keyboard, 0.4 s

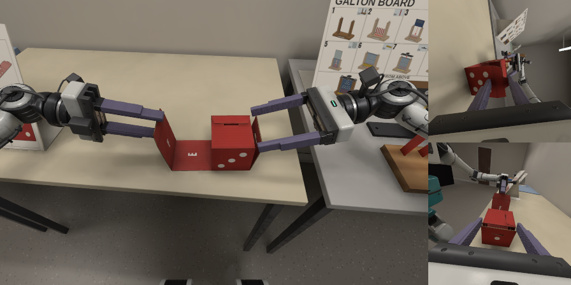R 104 326 302, -95 31 -1, -1 -1 100, 99. L -127 316 300, 97 25 1, 25 -97 0, 48. Base. Head 0 52. Camera 434, 0 78 62, 100 0 0

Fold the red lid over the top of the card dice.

R> x6 L> w1 j1 x22
